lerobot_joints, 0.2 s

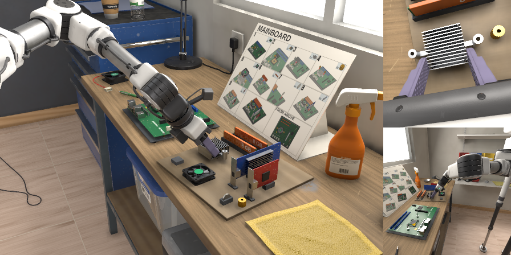R joints -53 97 108 126 -47 -69 87, 744 -29 840, 58 8 -81, 13 -99 0, 57. Torso joints 627. Base. Camera 284 -861 1363, 40 80 -44, 89 -45 -1
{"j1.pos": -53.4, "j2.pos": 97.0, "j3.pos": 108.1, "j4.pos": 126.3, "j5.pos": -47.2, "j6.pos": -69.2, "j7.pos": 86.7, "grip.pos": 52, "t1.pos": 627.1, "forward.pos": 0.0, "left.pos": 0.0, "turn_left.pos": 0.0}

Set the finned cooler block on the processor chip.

{"j1.pos": -54.8, "j2.pos": 97.8, "j3.pos": 107.4, "j4.pos": 126.7, "j5.pos": -48.2, "j6.pos": -68.6, "j7.pos": 87.7, "grip.pos": 47, "t1.pos": 627.2, "forward.pos": 0.0, "left.pos": 0.1, "turn_left.pos": 0.0}
